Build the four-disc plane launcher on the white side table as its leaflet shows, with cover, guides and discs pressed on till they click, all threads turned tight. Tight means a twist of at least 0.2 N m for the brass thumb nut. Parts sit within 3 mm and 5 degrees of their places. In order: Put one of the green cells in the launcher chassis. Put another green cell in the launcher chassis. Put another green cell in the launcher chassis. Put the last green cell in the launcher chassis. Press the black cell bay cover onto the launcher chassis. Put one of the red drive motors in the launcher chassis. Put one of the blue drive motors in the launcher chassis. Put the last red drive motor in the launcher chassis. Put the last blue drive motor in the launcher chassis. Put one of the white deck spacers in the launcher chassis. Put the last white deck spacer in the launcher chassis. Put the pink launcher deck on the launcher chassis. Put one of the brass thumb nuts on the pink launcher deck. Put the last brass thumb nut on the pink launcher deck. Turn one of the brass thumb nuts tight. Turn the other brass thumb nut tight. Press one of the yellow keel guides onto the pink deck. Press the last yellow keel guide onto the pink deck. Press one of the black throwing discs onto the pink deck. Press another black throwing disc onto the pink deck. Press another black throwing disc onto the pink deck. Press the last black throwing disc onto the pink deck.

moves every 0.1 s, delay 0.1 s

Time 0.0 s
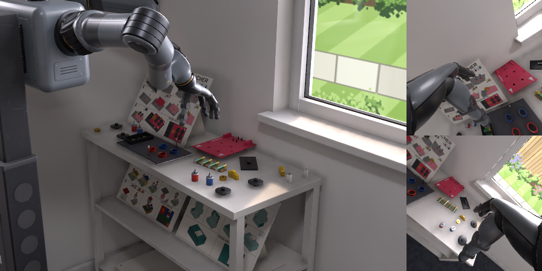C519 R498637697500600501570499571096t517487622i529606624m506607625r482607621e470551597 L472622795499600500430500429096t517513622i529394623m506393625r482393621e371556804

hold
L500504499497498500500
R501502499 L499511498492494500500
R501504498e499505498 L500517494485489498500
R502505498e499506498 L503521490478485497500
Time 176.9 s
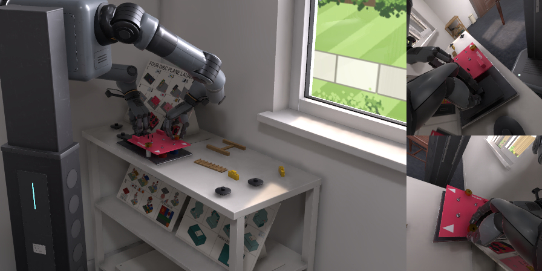C519 R476685791498600501401498485018t517529623i525563624m506564624r486543557e505602720 L437691812500600500437500577009t517467623i524443625m506442625r487459558e353612792

R499500501500545499500
R499500501501554500500
R500500501501556500500e506492457
R500500501500550501500t501509498i500497499m500495498
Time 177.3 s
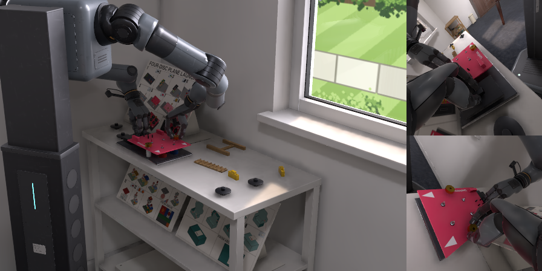C519 R476685791499600501410499544017t517529623i525563624m506564624r486543557e508601705 L437691811500600500437500577009t517468623i524443625m506442625r487458556e353612792

R500500501501539501500t500499500i500499500m500499500
R500499501i500501500m500501500
R500499501500494500500t500498500i500502500m500501500
R501500501500471500500t500499500i500502500m500502500
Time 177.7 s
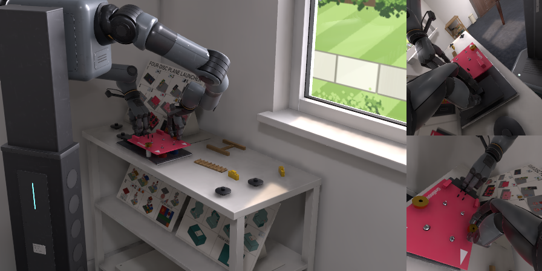C519 R476685791499600501446499584020t516528623i525564624m506565624r486543557e511596697 L437691812500600500437500577009t517468623i524443625m506442625r487458556e354612792

R501500501500455500500t500498500i500502500
R500500501500447500500
R499500501500443500500
R500500501499442500500i500501500r500499501
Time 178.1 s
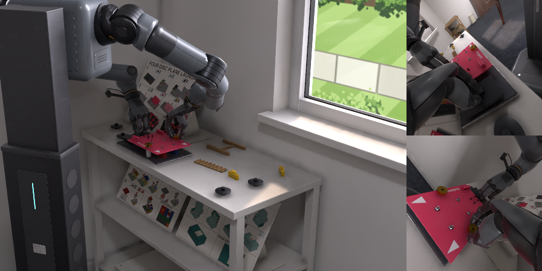C519 R476685791499600502409498542024t517526623i525566624m506567624r486543557e508601705 L437691811500600500437500577009t517468623i524443625m506442625r487458556e354612792

R500500501499443500500i500502500m500501500r500499504
R500500501499444499500r500498504
R500500500499443499500i500501500
R500500500499443499500
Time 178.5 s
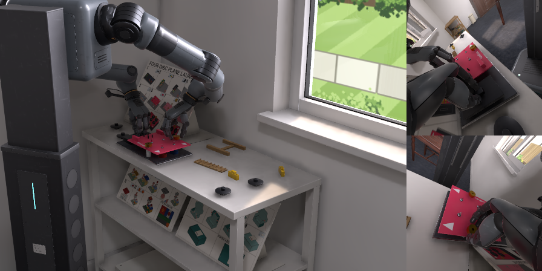C519 R475685790497600502408498460027t517525623i525568624m506568624r487542560e503601726 L437691811500600500437500577009t517468623i524443625m506442625r487458556e353612792

R500500500499443499500r500500501
R500500501499443498500
R500500501499444498500
R500500501499443499500
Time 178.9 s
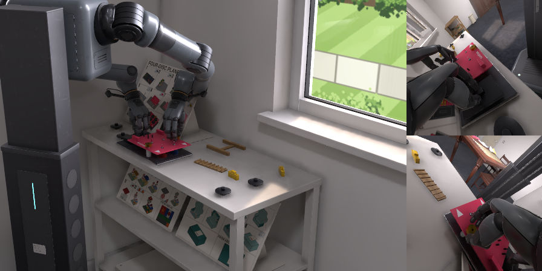C519 R475685790497600501468500405027t517524624i525568624m506568624r487541561e498598741 L437691811500600500437500577009t517468623i524443625m506442625r487458556e354612792

R502500500500443499500
R502500500500450499500i500496500m500496500r500499505
R501500500499462499500
R500501501499475499500i500496500m500496500
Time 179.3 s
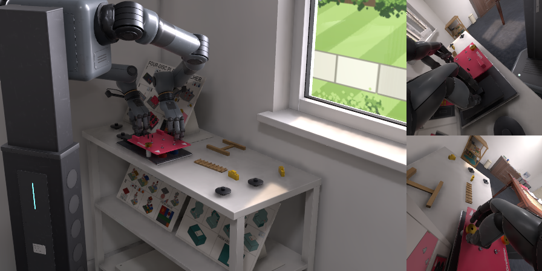C519 R475685790498600500547501411026t517525623i525568624m506567624r487541562e497592747 L437691812500600500437500577009t517468623i524443625m506442625r487458556e354612792

R501501501500489499500t500502500i500501500m500501500
Rt501509498i500498499m500498499r500500499
Rt501512498i500496499m500497499r500500497
Rt501510498i500497499m500497499
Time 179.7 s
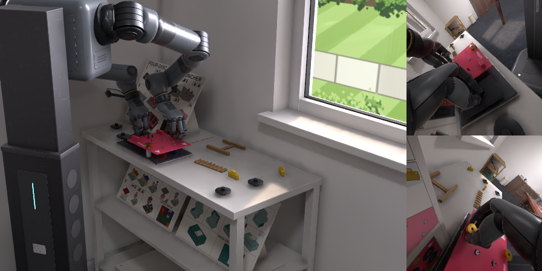C519 R476685790499600500565501424023t517525624i525565624m506565624r487540566e497590748 L437691812500600500437500577009t517468623i524443625m506442625r487458556e354612792

R501500500500506500500t501511497i500496499m500497499r500500497
R501500500500518500500t501513496i500495498m500496498r500500497
R501501500500532500500t502515496i499494498m500495498
R501501500500546500500t503516496i499493498m500495498r500500497
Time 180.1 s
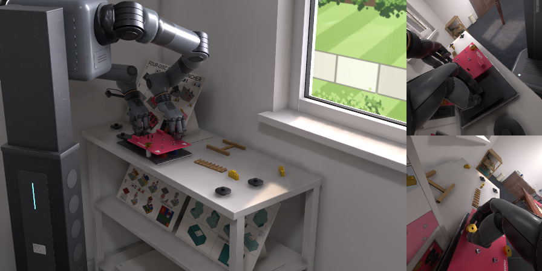C519 R475685790499600500556501417019t516528623i525564624m506563623r487540562e497591748 L437691812500600500437500577009t517468623i524443625m506442625r487458556e354612792

R500500499500555500500t503517495m500495498r500500497
R500500499500557501500t503518495i499491498m500494498
R500500499500557501500t503518495r500501498
R500500499500557501500m500494498e510515472
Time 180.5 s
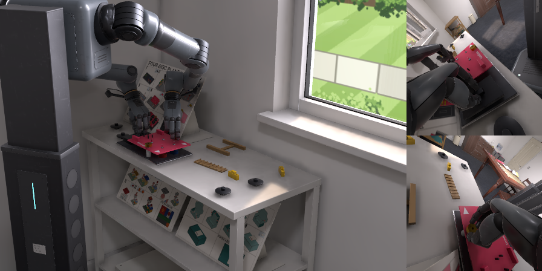C519 R475685791498600501486500401018t516528623i525564624m506562623r487540559e497596744 L437691812500600499437500577009t517468623i524443625m506442625r487458556e353612792

R500501499500557501500
R500501499500558501500r500501499
R500500500500558500500
R500501500500557501500
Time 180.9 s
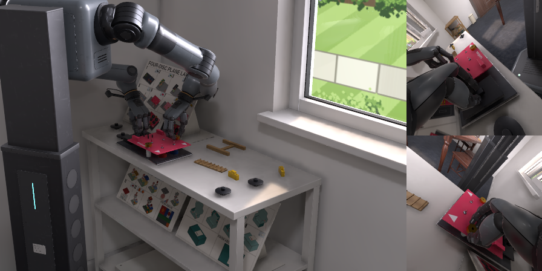C519 R476685791498600501417499444018t515528623i525563624m506561623r487541558e502601730 L437691812500600499437500577009t517468623i524443625m506442625r487458556e353612792

R499501500500557501500t505519495r500501499
R499500500500557501500
R500501500500557501500
R500501500500558501500
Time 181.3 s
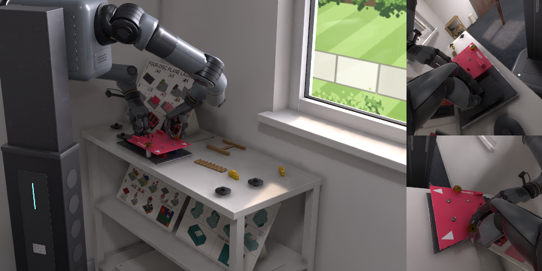C519 R476685791499600501403499523018t515528623i525563624m506562623r486543556e507602710 L437691811500600500437500577009t517468623i524443625m506442625r487458556e354612792

R499501500500551500500t502509498i500496499m500497499
R499501500500540500500t499500500i500499500m500499500
R499500500501519501500t500499500i500501500m500501500
R499500500501494501500t500498500i500501500m500502500
